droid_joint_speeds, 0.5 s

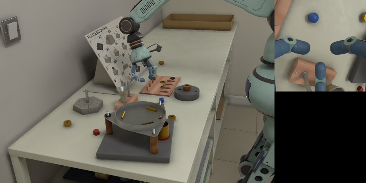R joints -7 54 74 13 71 -91, 514 115 106, -38 18 -91, 1 98 19, 34, tips 0 -25 132, 21 13 133, -21 13 132. Torso joints 318. Base. Camera 88 1356 647, 33 -85 -41, -94 -34 -5

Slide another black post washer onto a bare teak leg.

[0.37, 0.28, -0.24, -0.12, 0.23, -0.52, 0.76, 0.000, 0.000, 0.000, 0.000, 0.000, 0.000, 0.000, 0.000, 0.000, 0.000, 0.000, 0.000, 0.000]
